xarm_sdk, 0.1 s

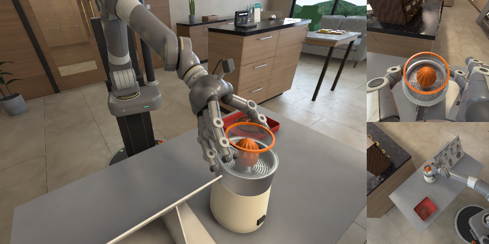R 809 276 264, 77 35 -53, 42 -91 1, 97, tips 0 -64 176, 30 98 175, 0 56 178, -30 95 176. Camera 1097 63 536, -81 20 -55, 27 96 -6
arm.set_servo_cartesian([809.3, 276.5, 264.3, 179.4, -57.8, 25.1])
arm.set_gripper_position(542)
arm.move_thumb(0.0, -64.4, 176.1)
arm.move_index(30.3, 98.1, 175.3)
arm.move_middle(0.0, 56.0, 177.8)
arm.move_ring(-30.3, 94.7, 176.1)

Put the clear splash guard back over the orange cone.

arm.set_servo_cartesian([809.2, 276.4, 264.2, 179.6, -57.7, 25.0])
arm.set_gripper_position(550)
arm.move_thumb(0.0, -65.4, 176.1)
arm.move_index(30.3, 98.4, 175.2)
arm.move_middle(0.0, 57.1, 177.9)
arm.move_ring(-30.3, 94.6, 176.1)
